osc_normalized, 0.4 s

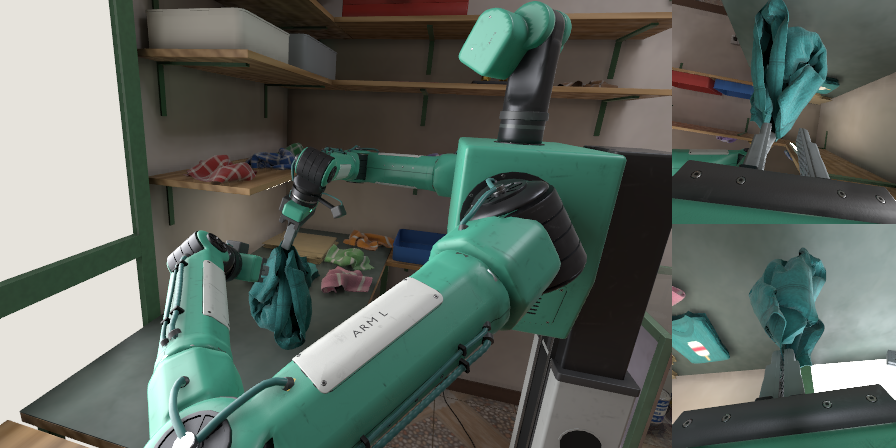R 516 -70 1082, 35 -9 -93, 0 100 -9, 3. L 531 68 1066, 0 -90 -44, 100 1 -1, 32. Base. Camera 178 726 1387, 25 -93 -28, -96 -28 5

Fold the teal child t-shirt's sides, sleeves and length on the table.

[0.000, 0.000, 0.000, 0.000, 0.000, 0.000, 1.00, 0.000, 0.000, 0.000, 0.000, 0.000, 0.000, 0.43, 0.000, 0.000, 0.000]
